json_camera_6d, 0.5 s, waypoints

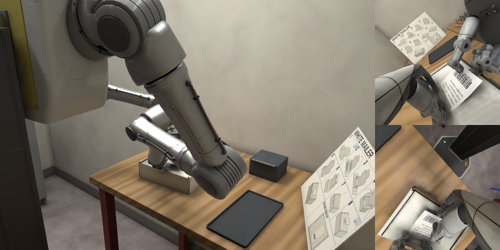R -63 138 1143, 35 27 90, -43 90 -11, 5, tips 17 36 122, 18 67 124, 7 47 80, -11 43 71. L -13 136 1219, 0 94 34, -85 -18 49, 16, tips 16 -28 121, 18 -72 122, 7 -47 78, -11 -44 70. Base. Camera 618, 1 -94 -34
{"right": {"position": [-0.063, 0.138, 1.143], "rotation": [0.835, 0.345, -0.429, -0.426, 0.898, -0.107], "gripper": 0.005, "thumb": [0.017, 0.036, 0.122], "index": [0.018, 0.067, 0.124], "middle": [0.007, 0.047, 0.080], "ring": [-0.011, 0.043, 0.071]}, "left": {"position": [-0.013, 0.136, 1.219], "rotation": [-0.522, 0.289, -0.803, -0.853, -0.176, 0.491], "gripper": 0.016, "thumb": [0.016, -0.028, 0.121], "index": [0.018, -0.072, 0.122], "middle": [0.007, -0.047, 0.078], "ring": [-0.011, -0.044, 0.070]}, "base": [0.000, 0.000, 0.000]}

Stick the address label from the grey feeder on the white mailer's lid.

{"right": {"position": [-0.078, 0.146, 1.119], "rotation": [0.835, 0.344, -0.430, -0.425, 0.899, -0.106], "gripper": 0.009, "thumb": [0.018, 0.036, 0.122], "index": [0.016, 0.072, 0.125], "middle": [0.007, 0.047, 0.080], "ring": [-0.011, 0.043, 0.071]}, "left": {"position": [-0.013, 0.138, 1.220], "rotation": [-0.509, 0.293, -0.809, -0.861, -0.177, 0.477], "gripper": 0.019, "thumb": [0.016, -0.026, 0.122], "index": [0.017, -0.076, 0.123], "middle": [0.007, -0.047, 0.077], "ring": [-0.011, -0.044, 0.070]}, "base": [0.000, 0.000, -0.001]}
